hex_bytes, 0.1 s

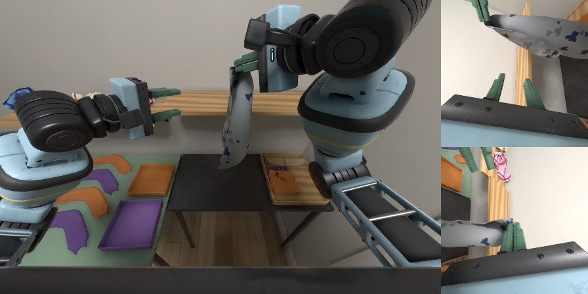R 45 82 360, -51 34 79, -17 -94 29, 2. L -114 162 346, 65 19 74, -13 98 -14, 40. Base. Head 0 42. Camera 680, 0 67 74, 100 0 0

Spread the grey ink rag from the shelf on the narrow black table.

82381B80F800800800F818038857988727FB808A24800800800800800
